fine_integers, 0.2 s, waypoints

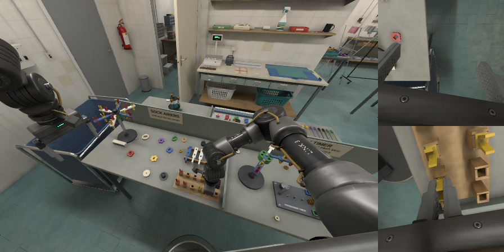R 375 -136 923, 0 0 -100, 92 -40 0, 8. L 449 353 1270, 0 0 -100, -81 59 0, 110. Base. Camera 133 -8 1624, 72 -7 -69, -10 -99 0
37457,-13628,92298,-26243,-17268,58,811,44933,35313,126962,14212,-28004,-20,11000,0,0,0

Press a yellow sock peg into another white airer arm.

37474,-13618,94985,-26158,-17385,31,11,44942,35267,126982,14263,-27954,-7,11000,-1,1,-12
